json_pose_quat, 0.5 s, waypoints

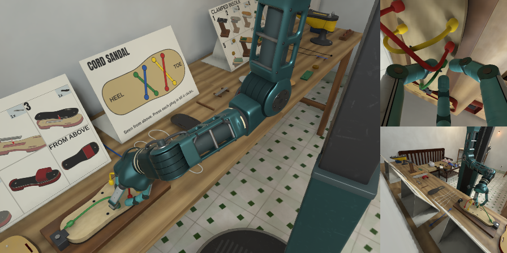R 325 262 71, 37 24 -90, -85 47 -22, 20, tips 0 -19 153, 16 9 152, -16 9 152. Base. Camera -73 564 669, 42 -67 -62, -85 -52 -1
{"arm": {"position": [0.325, 0.262, 0.071], "rotation": [0.226, -0.512, 0.829, 0.007], "gripper": 0.020, "thumb": [0.000, -0.019, 0.153], "index": [0.016, 0.009, 0.152], "middle": [-0.016, 0.009, 0.152]}, "base": [0.000, 0.000, 0.000]}

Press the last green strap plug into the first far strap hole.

{"arm": {"position": [0.324, 0.263, 0.116], "rotation": [0.227, -0.533, 0.815, 0.006], "thumb": [0.000, -0.018, 0.153]}}
